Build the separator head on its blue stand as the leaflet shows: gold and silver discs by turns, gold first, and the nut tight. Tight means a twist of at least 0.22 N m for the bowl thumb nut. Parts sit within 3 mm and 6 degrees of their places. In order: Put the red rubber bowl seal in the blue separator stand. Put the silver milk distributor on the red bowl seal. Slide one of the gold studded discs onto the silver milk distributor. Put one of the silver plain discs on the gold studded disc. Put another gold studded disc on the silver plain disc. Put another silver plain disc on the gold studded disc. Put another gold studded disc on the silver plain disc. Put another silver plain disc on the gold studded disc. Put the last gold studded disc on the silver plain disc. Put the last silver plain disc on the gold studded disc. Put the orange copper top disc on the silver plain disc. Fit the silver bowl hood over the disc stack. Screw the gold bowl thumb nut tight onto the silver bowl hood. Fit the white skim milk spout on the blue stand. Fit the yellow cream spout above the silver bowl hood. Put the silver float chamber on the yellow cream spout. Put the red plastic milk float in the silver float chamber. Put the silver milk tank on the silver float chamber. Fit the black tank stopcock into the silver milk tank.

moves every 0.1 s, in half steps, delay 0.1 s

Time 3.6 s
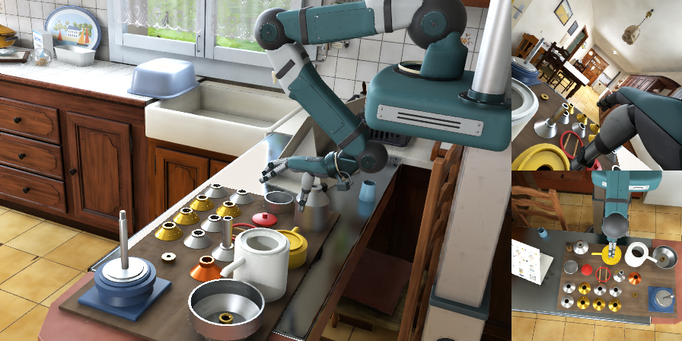C523 R524643552456588515420453537096t515488623i521606624m504606625e513547561

hold
Rm500498500
Ri498500500m500481499
Ri496500500m500456485
Ri495500500m501444462
Ri496500500m502456456
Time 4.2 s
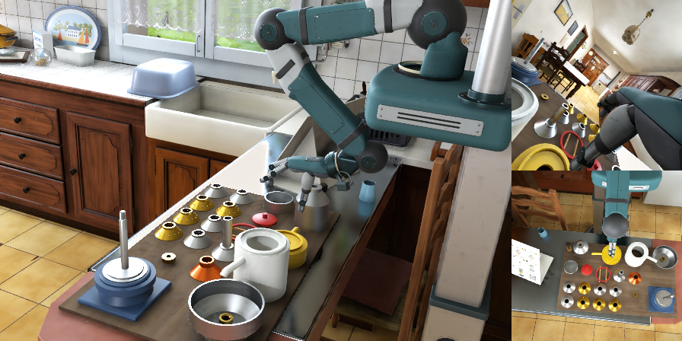C523 R524643552456588515420453537087t515488623i519605624m504575619e513547561

Rm502480467
Rm501495485
Rm501498493
Rm500500495
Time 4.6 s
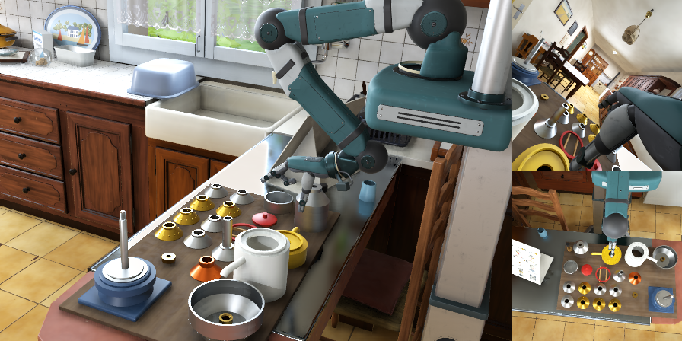C523 R524643552456588515420453537072t515488623i516605624m506544579e513547561

R497504503497502499500
R492510507492506501500
R483516512485510501500
R477524518479514499500
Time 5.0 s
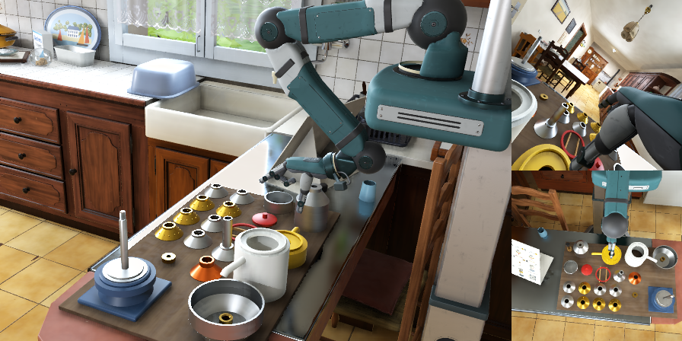C523 R523644553456589513421455541072t515488623i516605624m506544574e513546562

R470528525474518498500
R469526527472520497500
R466522532472522497500
R465520535471524495500
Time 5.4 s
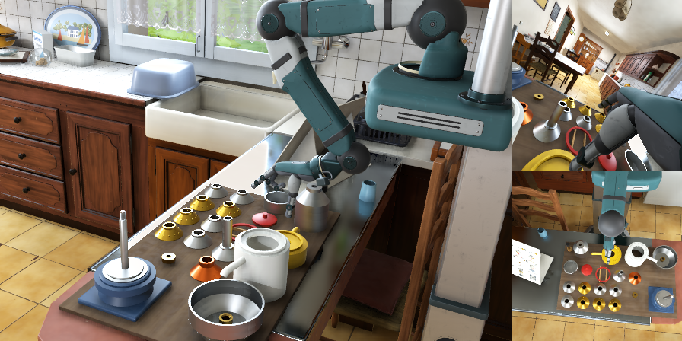C523 R517650557458591501426465558072t515488623i516605624m506544574e514542565

R466518537471524495500
R466516537472524497500
R468518536472524499500
R470522535473526501500
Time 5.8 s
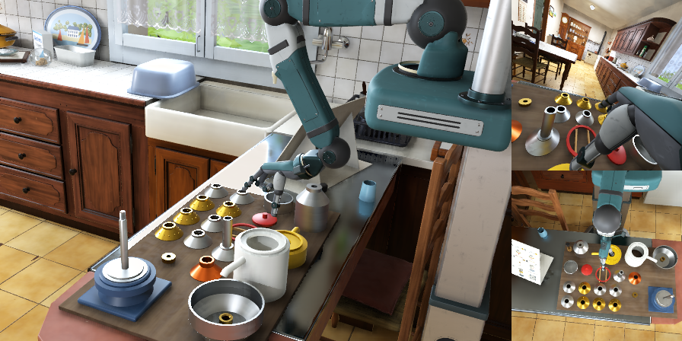C523 R509654564459591490437480575072t515488623i516605624m506544574e516535568

R470530535473526501500
R471542535473526502500
R476560531477522501500
R482578523484516501500
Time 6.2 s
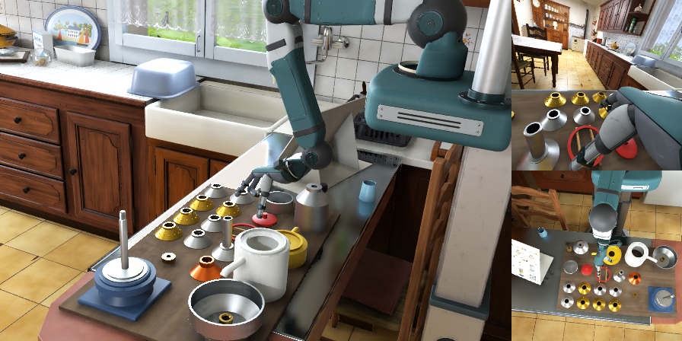C523 R503661570455587480452495588072t515488623i516605624m506544574e517534571

R492576513492510501500
R498560507
R501534504
hold
